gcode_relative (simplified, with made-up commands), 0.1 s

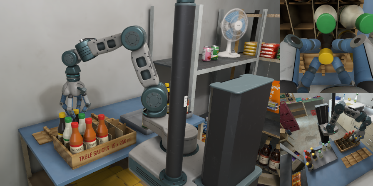R 495 245 175, 1 2 -100, 70 71 2, 39, tips 0 -29 157, 29 0 157, 0 29 157, -29 0 157. Base. Camera -469 641 613, 73 -60 -32, -63 -78 1

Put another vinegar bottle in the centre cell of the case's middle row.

G91 G1 X-0.2 Y-0.7 Z18.7 A0.0 B0.0 C0.0 S39.6
